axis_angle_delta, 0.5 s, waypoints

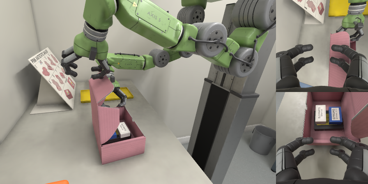R 533 22 61, -10 61 -78, 99 17 1, 38, tips 18 -27 128, 18 27 130, -18 28 130, -18 -28 130. L 642 123 264, 27 -47 -84, -96 -18 -21, 43, tips 19 30 131, 18 -29 131, -18 -30 130, -18 30 130. Base. Camera 598 630 410, -26 -89 -39, -97 25 7

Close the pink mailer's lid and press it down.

right position: -0.2 -0.1 -0.7; rotation: -0.53 0.84 0.10 0.4; gripper: 4.1; thumb: 0.0 -0.2 0.2; index: 0.0 0.0 0.1; middle: 0.0 0.0 0.0; ring: 0.0 0.0 0.0
left position: -4.5 -1.4 -2.7; gripper: 4.4; thumb: 0.0 0.0 0.0; index: 0.0 0.0 0.0; middle: 0.0 0.0 0.0; ring: 0.0 0.0 0.0
base: 0.0 0.0 0.0
